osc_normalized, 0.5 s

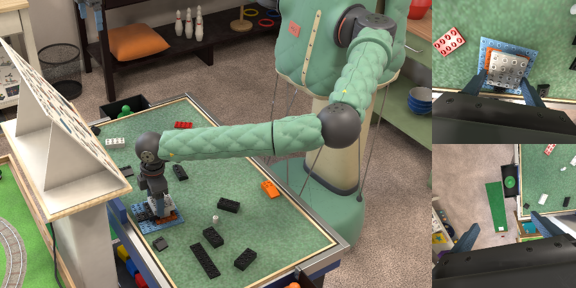R 776 -411 369, 0 0 -100, 0 100 0, 110. L 919 203 61, 0 0 -100, 21 98 0, 72. Base. Camera 1488 1255 1198, -48 -63 -61, -80 60 1

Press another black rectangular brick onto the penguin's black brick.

[-0.007, -0.001, 0.005, 0.000, 0.000, 0.000, -1.00, -0.010, 0.003, 0.117, 0.000, 0.000, 0.000, -0.32, 0.000, 0.000, 0.000]
